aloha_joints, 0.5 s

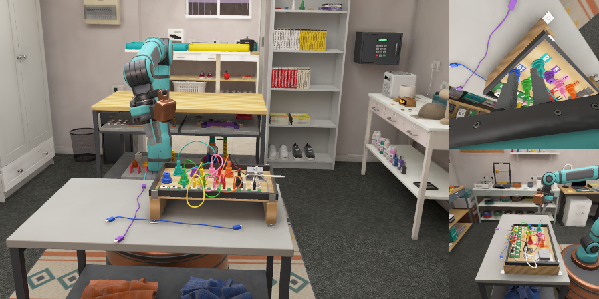R joints -26 -15 113 14 73 -55, 466 256 181, 4 28 -96, -98 20 1, 21. Camera 1609 1023 568, -87 -39 -29, -42 91 2
[-0.456, -0.262, 1.968, 0.243, 1.276, -0.961, 0.19]

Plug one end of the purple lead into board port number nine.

[-0.517, -0.131, 1.914, -0.058, 1.549, -0.324, 0.19]
